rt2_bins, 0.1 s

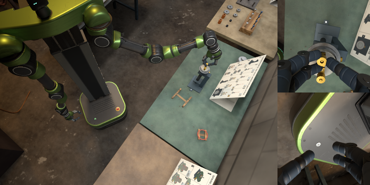R 100 -253 403, -4 54 -84, -72 57 40, 29, tips 0 -24 145, 12 23 147, -12 23 146. L 380 852 1022, 0 0 -100, 81 58 0, 5, tips 0 11 144, 12 -12 146, -12 -8 146. Base. Camera 788 141 2042, -37 15 -92, 41 91 -2

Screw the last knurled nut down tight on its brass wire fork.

0 128 128 128 128 128 128 197 128 128 128 128 128 128 128 128 128 128 128 128 129 127 90 255 128 128 128 128 128 128 128 128 128 128 128 128
